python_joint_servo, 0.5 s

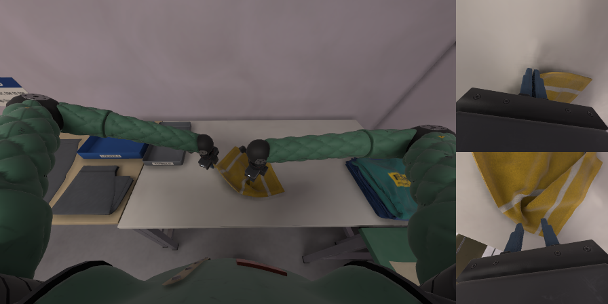R joints 72 46 -98 134 58 -89 38, 522 -127 117, 14 -9 -99, 79 -59 17, 36. L joints 85 39 -115 119 60 -61 151, 626 84 52, 17 -10 -98, 85 -48 20, 3. Torso joints 771. Base. Head 0 49. Camera 141 0 727, 65 0 -76, 0 -100 0
right.servo_j([1.265, 0.797, -1.716, 2.341, 1.009, -1.556, 0.665])
right.gripper.move(0.036)
left.servo_j([1.475, 0.682, -2.012, 2.085, 1.044, -1.069, 2.627])
left.gripper.move(0.003)
torso.move(0.771)
base.move(0.000, 0.000, 0.000)
head.move(0.000, 0.850)

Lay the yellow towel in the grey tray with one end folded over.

right.servo_j([1.265, 0.794, -1.616, 2.197, 1.150, -1.538, 0.837])
left.servo_j([1.476, 0.683, -2.011, 2.087, 1.043, -1.070, 2.629])
left.gripper.move(0.005)
torso.move(0.770)
head.move(0.000, 0.847)
